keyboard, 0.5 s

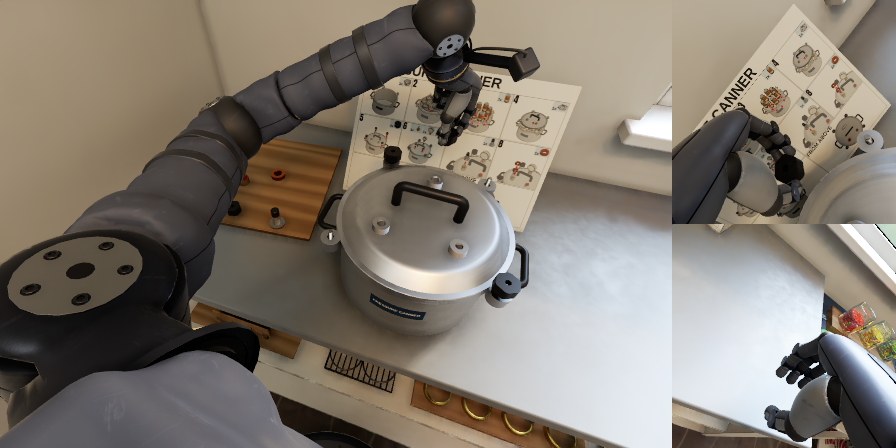R 510 462 50, 0 100 0, 43 0 90, 34, tips 16 22 124, 21 71 125, 4 72 125, -13 72 121, -28 74 109. L 202 331 493, 0 100 0, -65 -1 -76, 26, tips 15 -24 124, 24 -65 125, 6 -66 125, -10 -43 56, -22 -42 51. Base. Head 41 50. Camera 559, 0 76 65, 100 0 0

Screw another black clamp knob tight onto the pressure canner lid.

L> d64 r6 s51 e10 x14
